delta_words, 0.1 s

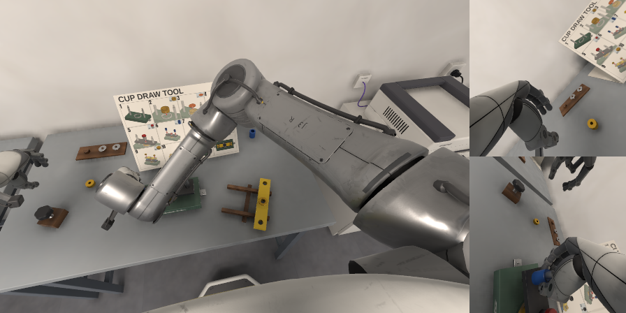R -310 604 317, 20 94 28, -81 -1 59, 20, tips 15 31 134, 26 68 135, 7 65 135, -11 47 60. L -581 513 319, -24 93 28, 6 30 -95, 44, tips 14 -21 134, 25 -80 135, 7 -81 135, -11 -44 71. Base. Camera 1555, 0 80 60, 100 0 0

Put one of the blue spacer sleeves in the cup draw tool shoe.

R down 1 close 13t500500500i500500500m500500500r500500500 L right 0 tipaway 0 close 1t500500500r500500500 B500500500
